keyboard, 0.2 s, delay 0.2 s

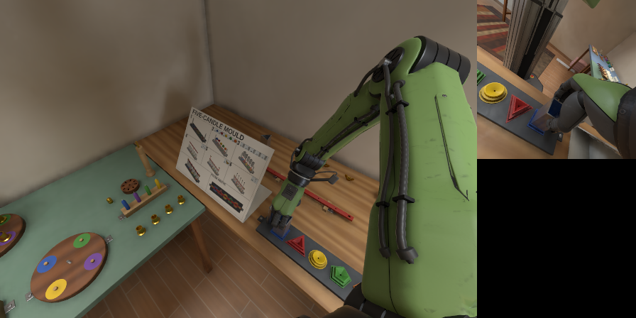R 144 569 317, -2 100 1, -65 0 -76, 35, tips 16 20 124, 24 70 125, 7 69 125, -10 43 56. Base. Camera 1451, 0 69 72, 100 0 0

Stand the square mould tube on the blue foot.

> z4 thumb 0 -7 0 index 0 4 0 middle 0 4 0
